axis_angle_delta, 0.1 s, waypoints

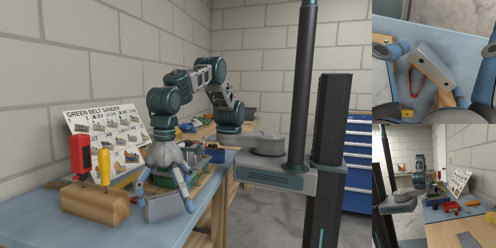R 248 524 64, 0 0 -100, 47 88 0, 120, tips 0 -69 157, 124 0 138, 0 70 158, -124 0 138. Base. Camera -93 1059 370, 45 -88 -17, -89 -46 1

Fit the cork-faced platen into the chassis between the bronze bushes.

position: 0.0 0.0 0.0; rotation: 0.07 1.00 0.01 0.3; gripper: 11.2; thumb: 0.0 0.5 0.1; index: -0.1 0.0 0.1; middle: 0.0 -0.4 0.0; ring: 0.0 0.0 0.0
base: 0.0 0.0 0.0
